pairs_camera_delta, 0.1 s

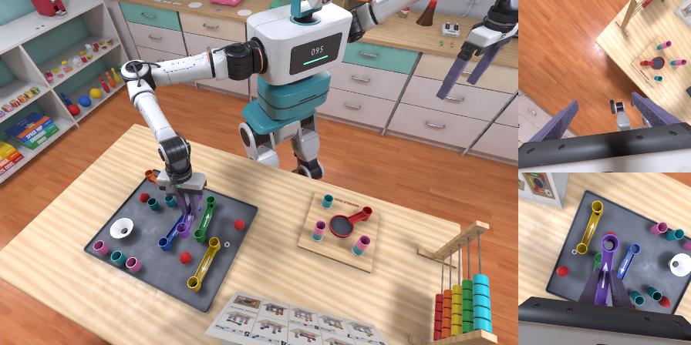R -224 129 870, -1 72 69, -99 -11 10, 25. L 576 -250 772, 2 62 78, -86 40 -30, 128. Base. Camera 899, -2 -62 -78

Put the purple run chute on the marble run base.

R: position x=+56 y=-7 z=-7 rotation rx=+0.0 ry=-4.6 rz=-6.6 grip=-24 | L: position x=+0 y=+0 z=+0 | base forward=+0 left=+0 turn_left=+0.0
